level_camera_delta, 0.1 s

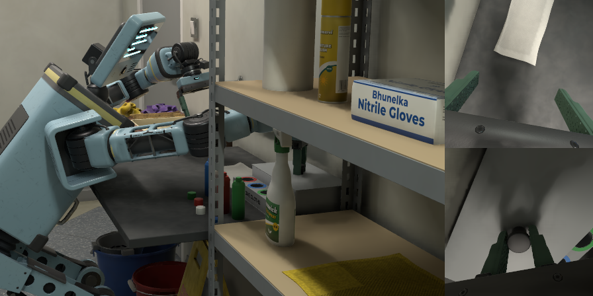R 218 483 1875, 1 100 1, -42 2 -91, 29. L -58 394 2296, 31 89 -32, -89 16 -42, 110. Base. Camera 576, 0 22 98, 100 -1 0

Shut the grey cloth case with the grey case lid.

R500514500499500501471 L501501500500500500500 B500500500
